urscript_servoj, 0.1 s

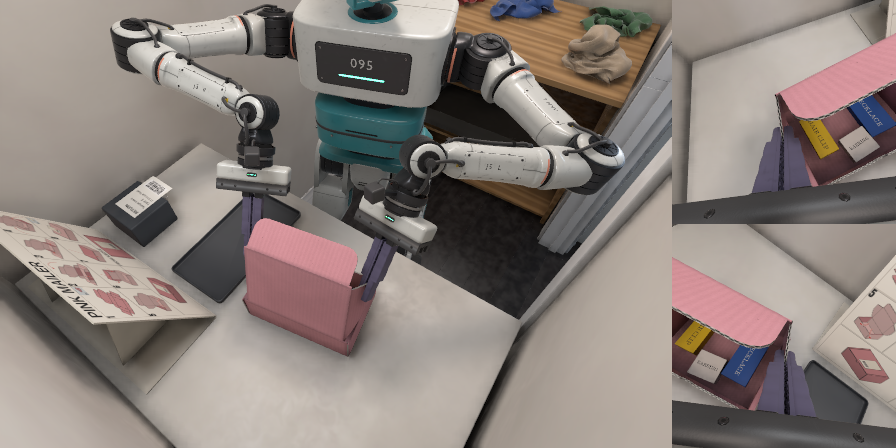R joints 108 37 -103 117 65 -73 71, 534 -112 154, 60 5 -80, 22 -97 10, 2. L joints 84 44 -76 114 60 -78 44, 558 127 153, 58 -18 -79, -41 -91 -10, 2. Torso joints 358. Base. Camera 881 198 800, -56 -21 -80, -31 95 -3
servoj([1.8850, 0.6487, -1.7928, 2.0507, 1.1367, -1.2799, 1.2457]) # right
rq_move(251) # right
servoj([1.4637, 0.7615, -1.3226, 1.9886, 1.0487, -1.3598, 0.7617]) # left
rq_move(251) # left
set_torso([0.358])
set_base([0.000, 0.000, 0.0000])

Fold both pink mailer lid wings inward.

servoj([1.8650, 0.5872, -1.7873, 2.0609, 1.0758, -1.3599, 1.4718]) # right
rq_move(249) # right
servoj([1.4698, 0.7245, -1.3506, 2.0224, 0.9710, -1.4121, 0.9899]) # left
rq_move(248) # left
set_base([0.000, 0.000, -0.0001])
